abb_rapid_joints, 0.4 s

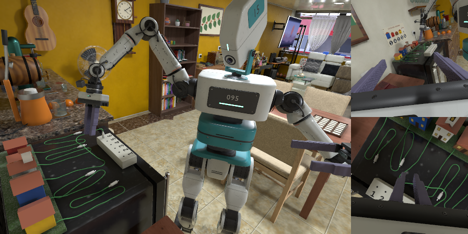R joints -1 147 -47 106 -4 36 -42, 365 -556 158, 38 4 -92, -13 -99 -10, 21. L joints 25 45 8 100 -50 88 -59, 422 213 290, 7 -99 -7, -99 -6 -15, 128. Torso joints 375. Base. Camera 962 -28 590, -88 -23 -42, -28 96 7
T_ROB_R: MoveAbsJ [-0.7,146.7,-46.5,106.1,-3.9,36.2,-42.3], vmax, fine, tool0;
T_ROB_R: g_MoveTo 20.7;
T_ROB_L: MoveAbsJ [25.5,45.1,8.5,100.4,-50.0,87.9,-59.5], vmax, fine, tool0;
T_ROB_L: g_MoveTo 128.0;
Set_torso [374.6];
Set_base [0.0,0.0,0.0];

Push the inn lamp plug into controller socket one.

T_ROB_R: MoveAbsJ [-20.0,146.5,-27.4,92.6,-15.8,46.2,-10.7], vmax, fine, tool0;
T_ROB_L: MoveAbsJ [25.6,45.1,8.5,100.4,-49.9,87.9,-59.4], vmax, fine, tool0;
